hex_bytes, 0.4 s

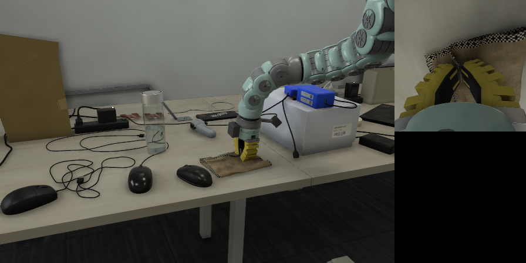R 140 422 952, -6 99 13, 38 14 -91, 4. Camera 437, 0 35 94, 100 0 0

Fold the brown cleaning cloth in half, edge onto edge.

7F97DF7B37057FD826EE9
